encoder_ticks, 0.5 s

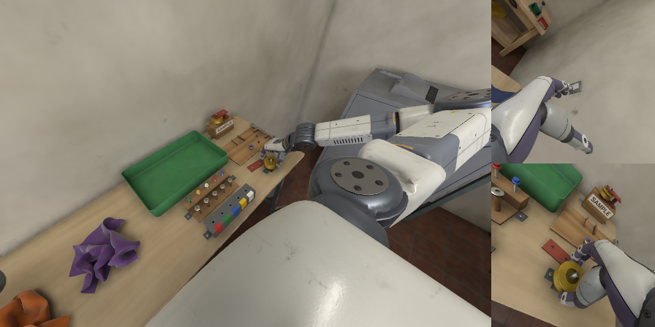R joints 78 111 -112 125 48 -26 36, 337 -470 45, 0 0 -100, 100 0 0, 52, tips 16 10 124, 24 77 126, 6 76 125, -10 42 56, -22 41 51. L joints 72 2 23 128 -37 -98 79, 468 481 592, 98 19 9, 16 -94 29, 96, tips 15 12 123, 21 -106 124, 4 -106 125, -13 -107 122, -28 -104 102. Torso joints 689. Base. Head -47 51. Camera 102 -56 596, 43 -47 -77, -73 -68 0
2932,3313,769,3470,2599,1747,2461,52,16,10,124,24,77,126,6,76,125,-10,42,56,-22,41,51,2867,2070,2309,3509,1625,930,2941,96,15,12,123,21,-106,124,4,-106,125,-13,-107,122,-28,-104,102,689,0,0,2048,1511,2624

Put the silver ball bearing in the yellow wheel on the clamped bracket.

2892,3347,872,3501,2709,1709,2386,69,15,5,125,24,90,126,6,89,125,-10,41,62,-21,39,58,2867,2069,2308,3509,1624,930,2942,96,15,12,123,21,-106,124,4,-106,125,-13,-107,122,-28,-104,102,689,0,0,2048,1511,2624
